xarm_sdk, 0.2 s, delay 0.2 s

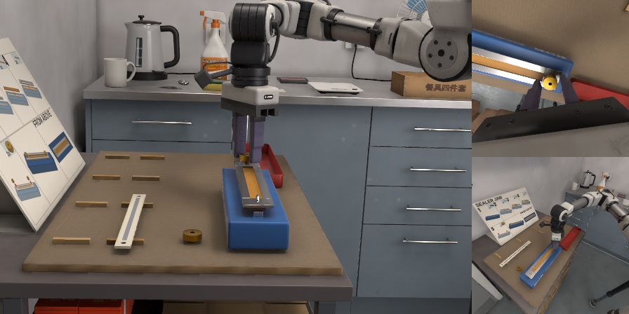R 579 219 94, -1 0 -100, 75 -66 -1, 37. Base. Camera 316 1296 349, 25 -94 -23, -96 -26 4
arm.set_servo_cartesian([579.1, 219.5, 93.9, -179.4, 0.2, 48.3])
arm.set_gripper_position(288)
base.move(0.0, 0.0, 0.0)

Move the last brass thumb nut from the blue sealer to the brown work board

arm.set_servo_cartesian([578.9, 219.4, 94.2, -180.0, 0.5, -4.6])
